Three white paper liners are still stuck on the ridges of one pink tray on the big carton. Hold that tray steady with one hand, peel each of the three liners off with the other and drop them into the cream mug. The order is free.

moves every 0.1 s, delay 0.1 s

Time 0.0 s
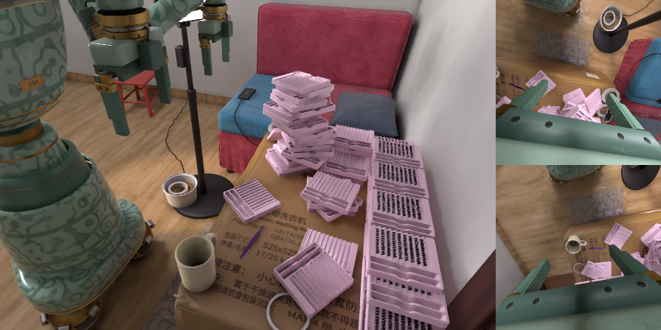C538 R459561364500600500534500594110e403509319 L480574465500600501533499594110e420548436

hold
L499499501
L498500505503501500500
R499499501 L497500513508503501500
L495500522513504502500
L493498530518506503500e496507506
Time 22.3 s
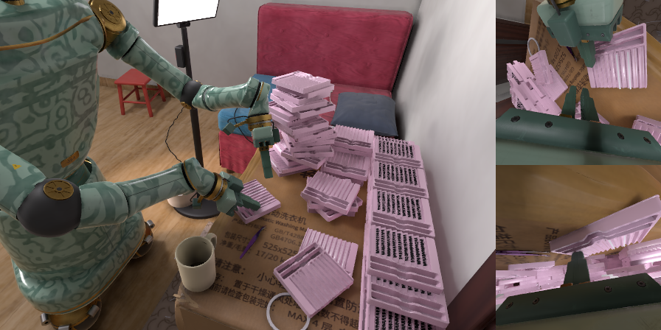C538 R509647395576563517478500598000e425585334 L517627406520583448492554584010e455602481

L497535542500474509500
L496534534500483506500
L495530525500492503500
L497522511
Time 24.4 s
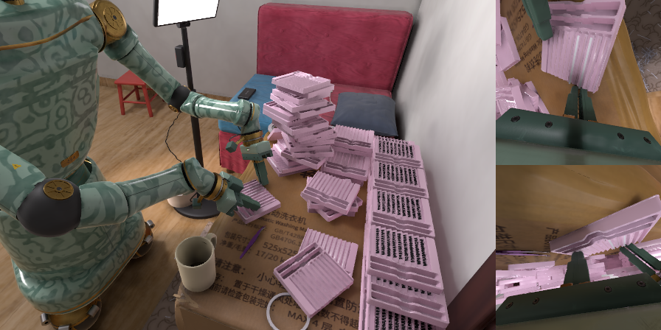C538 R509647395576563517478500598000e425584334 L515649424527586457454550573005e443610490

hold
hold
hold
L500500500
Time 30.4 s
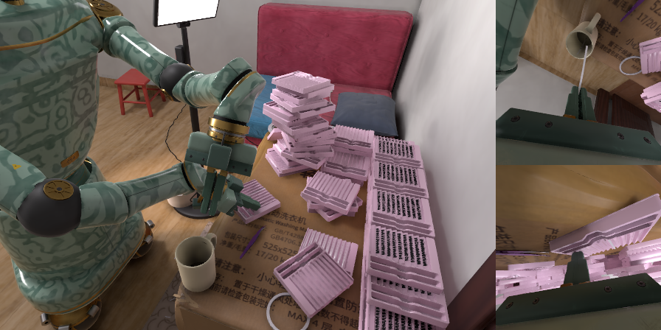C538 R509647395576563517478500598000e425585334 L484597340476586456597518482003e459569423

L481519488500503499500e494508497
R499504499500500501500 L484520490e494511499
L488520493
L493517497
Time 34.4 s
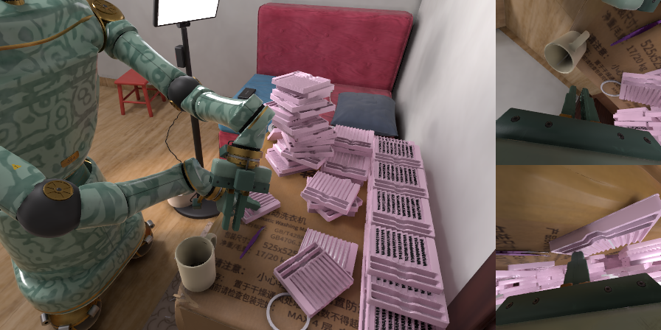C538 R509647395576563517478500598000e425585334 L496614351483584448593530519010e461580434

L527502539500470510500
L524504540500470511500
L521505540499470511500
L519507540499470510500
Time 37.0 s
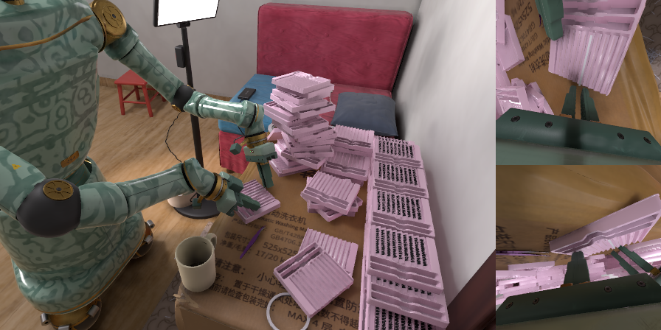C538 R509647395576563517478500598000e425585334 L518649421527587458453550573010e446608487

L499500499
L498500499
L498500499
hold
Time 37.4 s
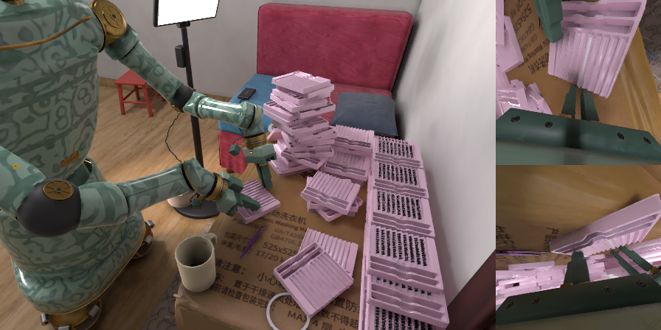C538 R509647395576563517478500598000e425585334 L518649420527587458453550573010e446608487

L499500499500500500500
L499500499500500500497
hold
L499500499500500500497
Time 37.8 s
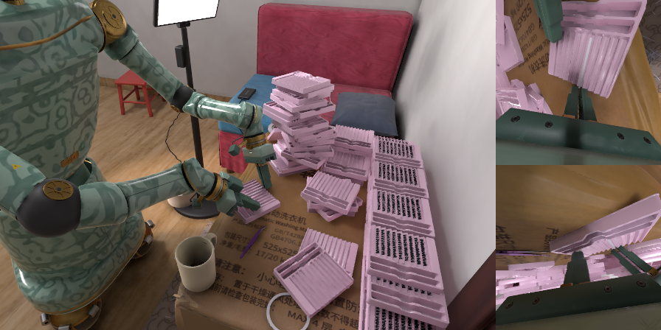C538 R509647395576563517478500598000e425585334 L518649420527587458453550573005e446609487

hold
hold
hold
L498498500
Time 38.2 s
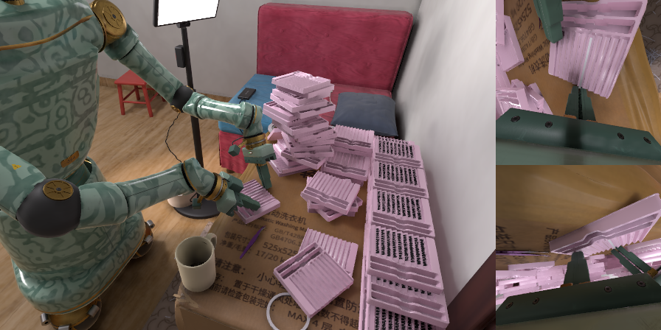C538 R509647395576563517478500598000e425585334 L518649420528587459453550573003e446609487

L497495501500500501508
L496492502
L495490503
L495486502
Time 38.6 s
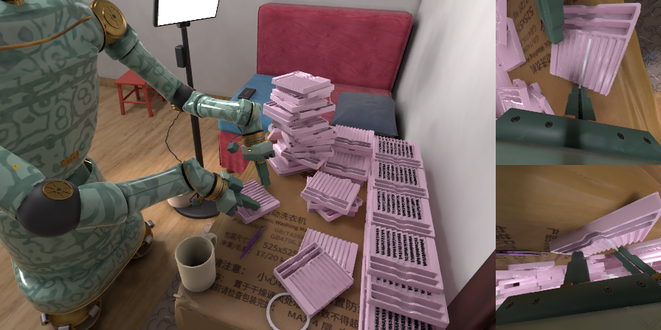C538 R509647395576563517478500598000e425585334 L516647420527587459453550573003e446608488

L495482500
L496479499
L497478498500501500508e504497500
L498478498
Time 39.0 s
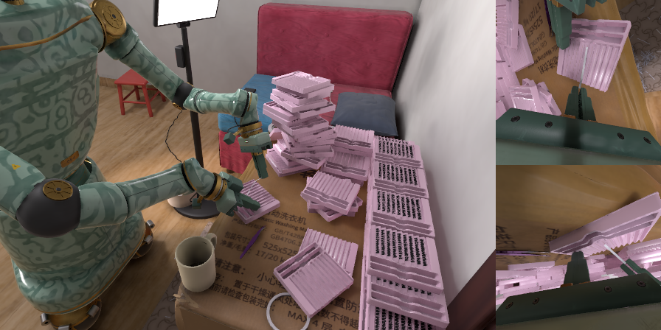C538 R509647395576563517478500598000e425585334 L514639421527587459453550573003e446607490

L499479498
L500482500
L502483500500502500500
L503480499500505498500
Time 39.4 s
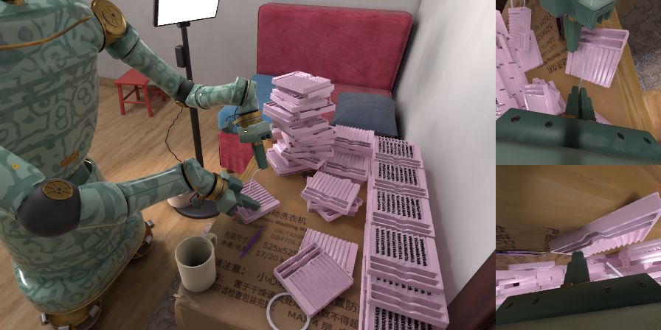C538 R509647395576563517478500598000e425585334 L514630420527587458453550573003e449605490

L503476498500508497500
L503475497500510497500
L503475496500511497500
L503475494500511497500
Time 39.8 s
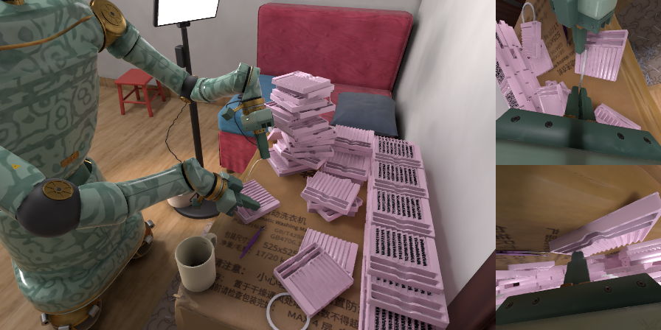C538 R509647395576563517478500598000e425585334 L515619419525585455467552579003e454600490

L503475493500512496500
L503476491500512496500
L503477489500512496500
L503478487500513496500e512491488
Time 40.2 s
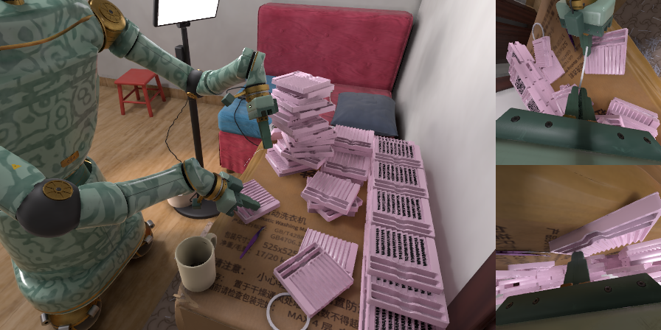C538 R509647395576563517478500598000e425585334 L517608415521584450484553583003e460595488

L502478486500513496500
L501480484500513495500
L501481483500513495500
L500482481500514495500
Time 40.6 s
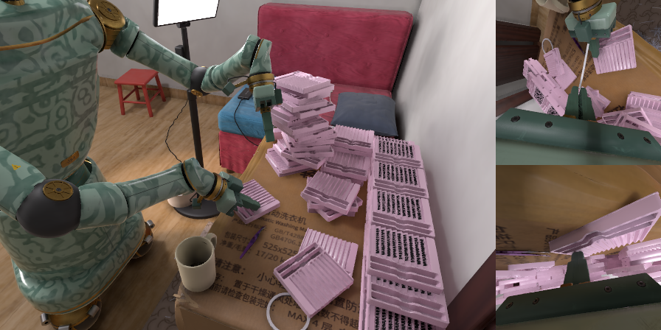C538 R509647395576563517478500598000e425585334 L517601409518583447502553585003e464592484

L500483480500514495500
L499485480500514495500
L498486479500514496500
L498487478500514495500
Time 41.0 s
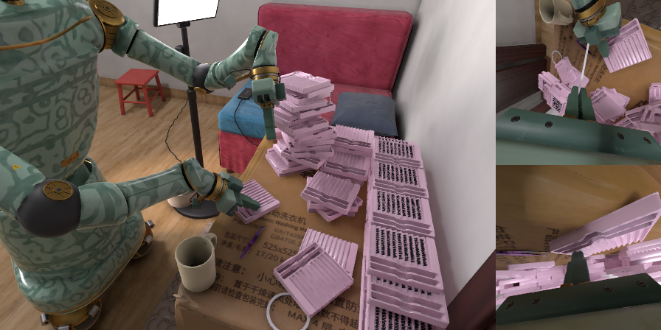C538 R509647395576563517478500598000e425585334 L517593400511582444526552581003e469586475

L497488478500514495500
L497490478500514495500e505492478
L496491477500513495500e504493477
L495492477500513495500e503492478
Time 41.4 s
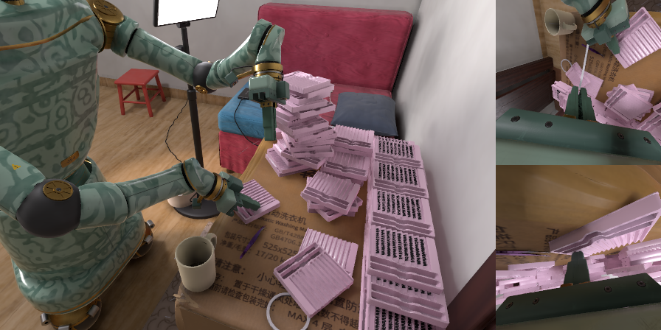C538 R509647395576563517478500598000e425585334 L515589391505582442544550575003e471583469

L495494477500514495500
L494495477500514495500
L493496477500514495500
L493496478500514495500
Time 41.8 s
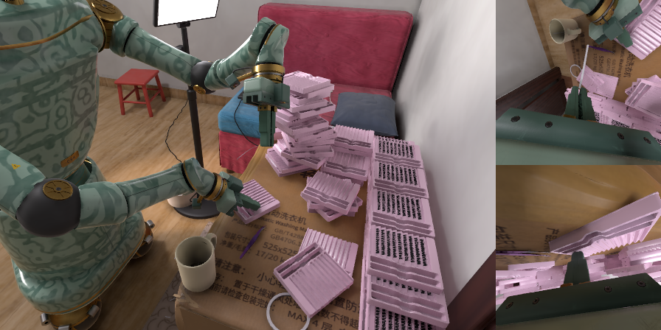C538 R509647395576563517478500598000e425584334 L513587381499581442562546564003e471579460

L492497478501514495500
L491498477500514495500
L491499477500514495500
L490500477500513495500
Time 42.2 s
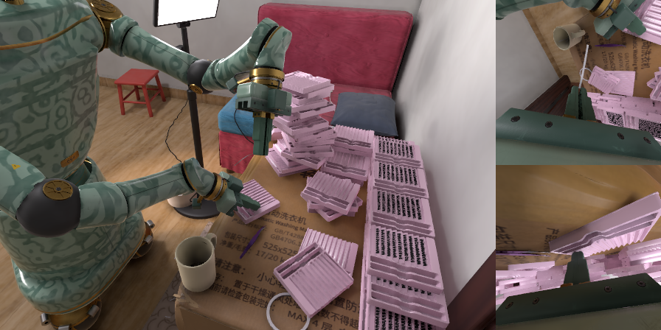C538 R509647395576563517478500598000e425585334 L509586371492582443577541549003e471576451

L489501477500513495500
L488502478500514495500
L488503479500514495500
L487504479500513495500
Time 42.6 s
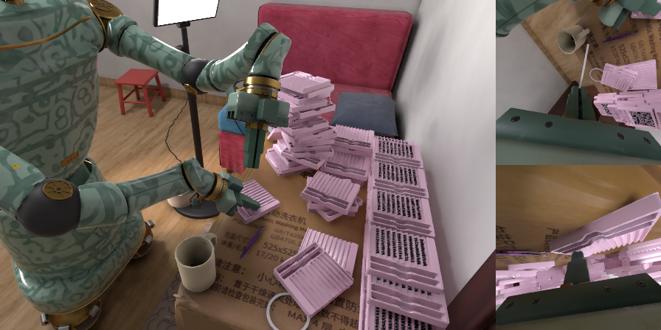C538 R509647395576563517478500598000e425585334 L504586362487583446588535531003e470572443

L486504479500513495500
L486505480500513496500
L485506480500513496500
L485507481500512496500
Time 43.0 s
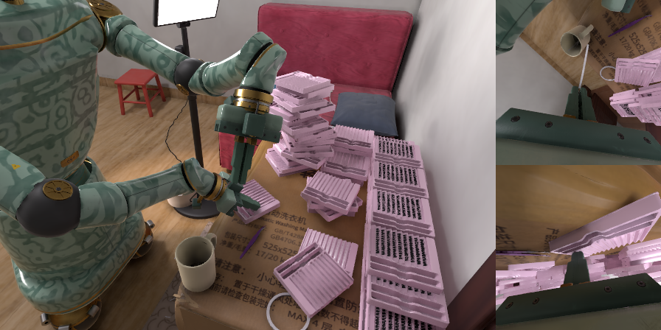C538 R509647395576563517478500598000e425585334 L497589352481584449595528511003e466569433

L484507482500512496500
L484508483500511496500
L483510484500511496500
L483511485500511496500
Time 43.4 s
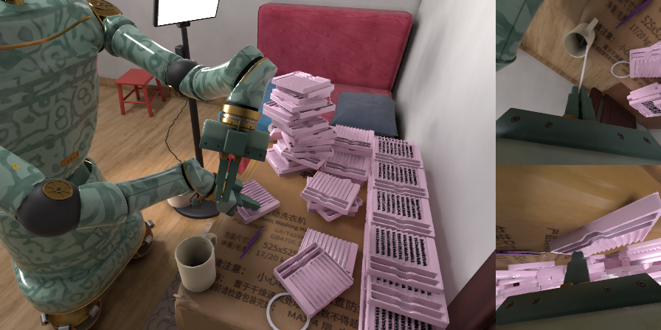C538 R509647395576563517478500598000e425585334 L490592345478585452597523496003e463568428

L483512486500510496500
L483513487500509497500
L483514488500507498500
L484516490500504498500e496507496
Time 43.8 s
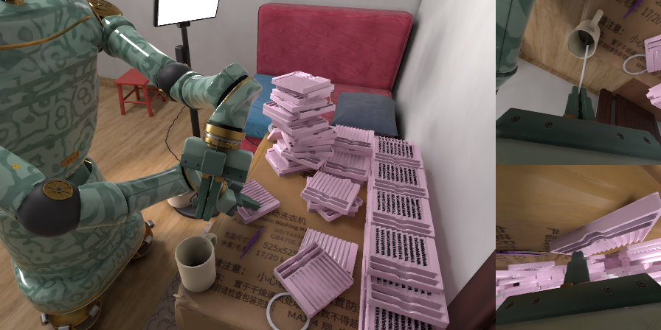C538 R509647395576563517478500598000e425585334 L483597340475586456597518482003e459568423

L484517491
L487518494500500500500
L490517495
L495514498
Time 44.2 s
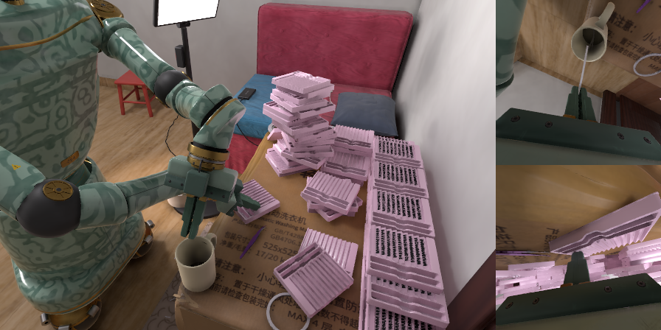C538 R509647395576563517478500598000e425585334 L477605336476587457596517480003e457572422

L498511499
hold
hold
hold
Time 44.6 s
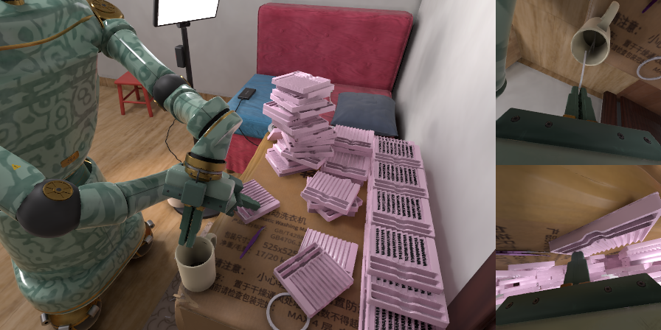C538 R509647395576563517478500598000e425585334 L476609336476587457596517480003e456575422

hold
L500509501
L500518501
L500521501
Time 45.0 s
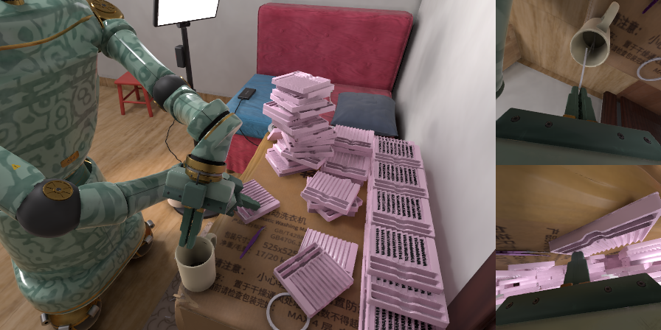C538 R509647395576563517478500598000e425585334 L476611336475587457596517480003e455575422

L500517500500500500511
L500510500
L500504500
hold
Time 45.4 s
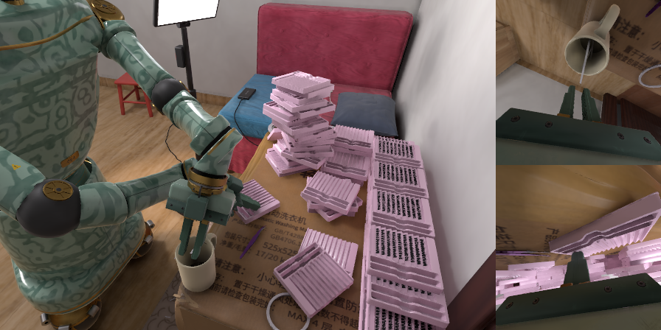C538 R509647395576563517478500598000e425585334 L476617336475587457596517480014e454578422

hold
hold
hold
hold
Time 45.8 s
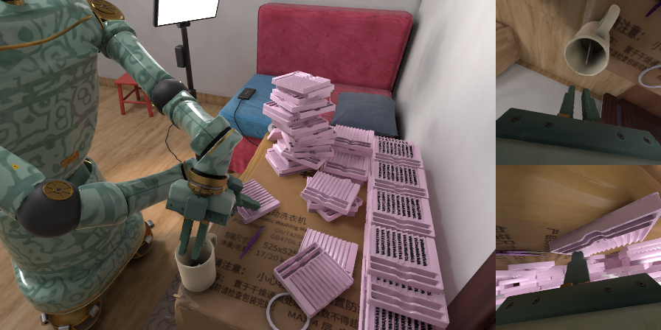C538 R509647395576563517478500598000e425585334 L476617336475587457596517480014e454578422

hold
hold
hold
hold
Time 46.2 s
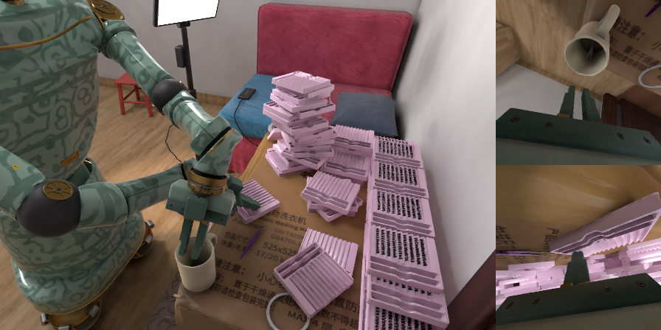C538 R509647395576563517478500598000e425585334 L476617336475587457596517480014e454578422

hold
R499501499 L503492503500498501535
R498498499 L506484507500496502500
R496493499e502493494 L514481516500493502500
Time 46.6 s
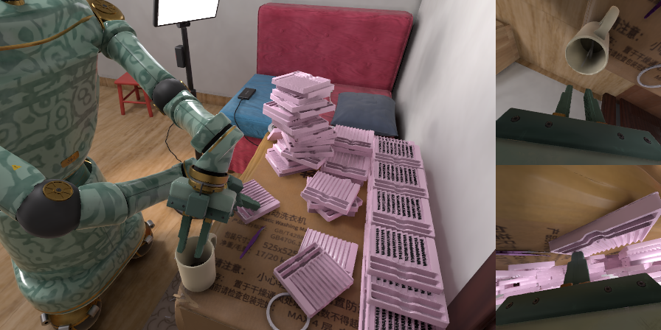C538 R509647395575564517478500598000e425584334 L477614337476586456597518483049e456578424

R493488498500500500540 L521482525499491503500
R489488497500500500540 L529486533499488505500
R486490497500500500540 L533490537500486506500
R484492497500500500519 L534493539500485505500
